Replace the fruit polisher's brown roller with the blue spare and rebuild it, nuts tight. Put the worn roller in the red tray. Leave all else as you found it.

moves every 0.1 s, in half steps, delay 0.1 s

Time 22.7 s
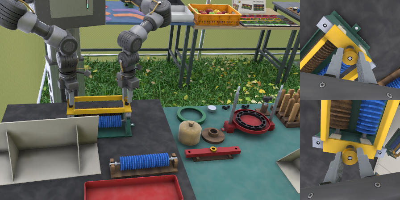C533 R421698548500600500571500429027e378590529 L485698560500600500580500441027e518605604

R500498500500388500500 L498500500500388500500e500498502
R500498500500390500500 L498500500500390500500
R500498500500396500500 L500500500500396500500
R500498500500432500500 L500500500500432500500
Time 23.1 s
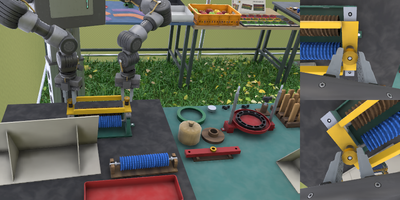C533 R421698548500600500600500499027e379588529 L485698560500600500599500514027e518607605

R500498500500472500514 L500500500500472500514
R500498500500496500511 L500500500500494500511
L500500500500500500500
hold
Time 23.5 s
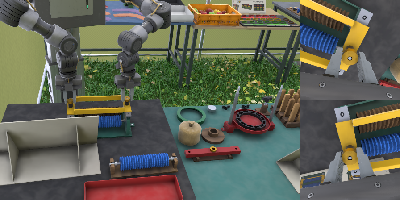C533 R421698548500600500598500520040e379588530 L485698560500600500594500535038e519608605

R498500502500506500500 L500500500500508500500
R498500502500542500500 L500500500500544500500e497484494
R500500500500584500500 L500498500500584500500
R500500500500608500500 L498498500500606500500
